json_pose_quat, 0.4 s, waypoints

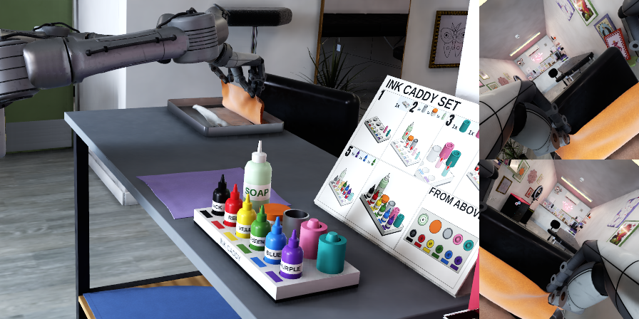R 851 -30 108, 41 -6 -91, 90 -14 42, 0, tips 17 40 135, 27 52 135, 9 53 136, -11 47 60. L 889 154 107, 41 -10 -91, -88 23 -42, 0, tips 17 -40 135, 26 -53 135, 6 -51 135, -11 -47 60. Base. Camera -344 -1547 525, 58 76 -31, 81 -59 6
{"right": {"position": [0.851, -0.030, 0.108], "rotation": [0.162, 0.741, 0.636, 0.140], "gripper": 0.000, "thumb": [0.017, 0.040, 0.135], "index": [0.027, 0.052, 0.135], "middle": [0.009, 0.053, 0.136], "ring": [-0.011, 0.047, 0.060]}, "left": {"position": [0.889, 0.154, 0.107], "rotation": [0.134, -0.595, 0.774, -0.171], "gripper": 0.000, "thumb": [0.017, -0.040, 0.135], "index": [0.026, -0.053, 0.135], "middle": [0.006, -0.051, 0.135], "ring": [-0.011, -0.047, 0.060]}, "base": [0.000, 0.000, 0.000]}

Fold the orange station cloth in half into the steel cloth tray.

{"right": {"position": [0.835, -0.027, 0.093], "rotation": [0.165, 0.740, 0.636, 0.143], "thumb": [0.020, 0.065, 0.126], "index": [0.022, 0.042, 0.130], "middle": [0.005, 0.041, 0.129]}, "left": {"position": [0.873, 0.158, 0.092], "rotation": [0.133, -0.596, 0.773, -0.175], "thumb": [0.020, -0.063, 0.126], "index": [0.022, -0.042, 0.131], "middle": [0.005, -0.041, 0.130]}}
